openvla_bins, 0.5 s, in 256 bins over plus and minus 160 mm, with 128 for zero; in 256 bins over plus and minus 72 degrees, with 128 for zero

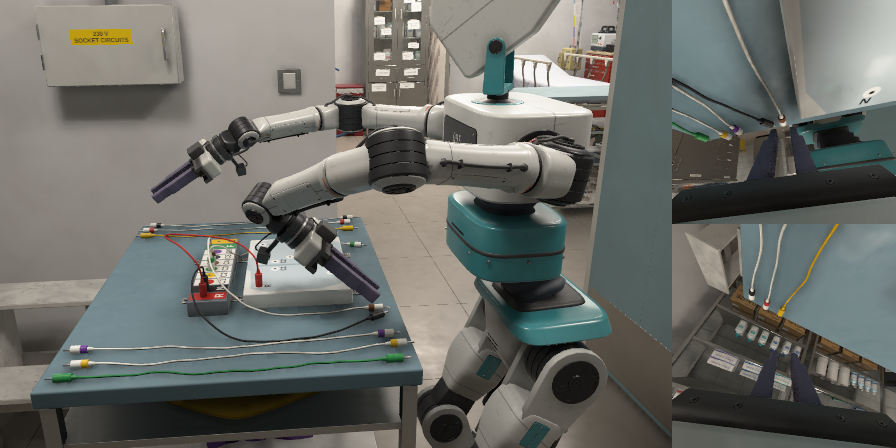R -435 -74 1466, -82 57 4, 31 50 -81, 23. L 66 125 1120, 76 62 20, 1 -33 95, 23. Base. Camera 523, -2 -95 -32

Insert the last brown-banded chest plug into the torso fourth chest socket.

99 181 171 108 149 133 46 128 128 128 128 128 128 46 128 128 128
